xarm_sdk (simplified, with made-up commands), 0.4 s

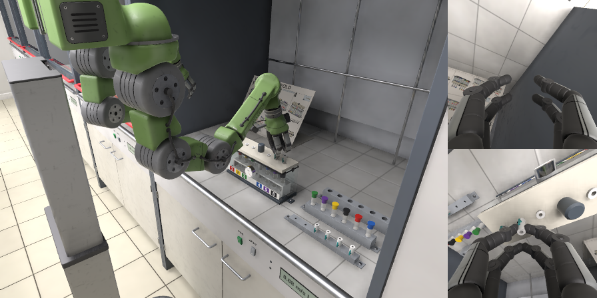R 582 -123 178, 24 -9 -97, 36 93 0, 6, tips 19 -12 146, 18 10 146, -18 5 146, -18 -5 145. L 510 444 270, 37 21 -91, -50 87 0, 36, tips 19 26 147, 18 -26 147, -18 -26 147, -18 26 147. Base. Camera -160 -802 695, 52 72 -46, 81 -59 -1
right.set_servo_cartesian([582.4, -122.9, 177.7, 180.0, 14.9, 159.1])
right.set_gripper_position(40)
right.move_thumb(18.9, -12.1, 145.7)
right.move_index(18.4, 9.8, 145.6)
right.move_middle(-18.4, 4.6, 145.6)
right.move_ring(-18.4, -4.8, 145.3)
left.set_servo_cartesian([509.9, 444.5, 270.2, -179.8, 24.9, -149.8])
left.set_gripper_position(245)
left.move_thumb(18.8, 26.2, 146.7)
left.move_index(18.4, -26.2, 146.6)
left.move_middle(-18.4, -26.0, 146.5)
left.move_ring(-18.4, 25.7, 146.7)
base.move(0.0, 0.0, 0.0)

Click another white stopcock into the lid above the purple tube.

right.set_servo_cartesian([583.1, -122.8, 175.9, 179.9, 14.9, 159.1])
right.set_gripper_position(10)
right.move_thumb(18.9, -13.3, 145.7)
right.move_index(18.4, 10.8, 145.6)
right.move_middle(-18.4, 5.6, 145.7)
right.move_ring(-18.4, -5.8, 145.4)
left.set_servo_cartesian([510.1, 444.4, 269.8, -179.8, 24.9, -149.8])
left.set_gripper_position(246)
left.move_middle(-18.4, -25.6, 146.5)
left.move_ring(-18.4, 25.6, 146.8)
base.move(-0.1, 0.0, 0.0)
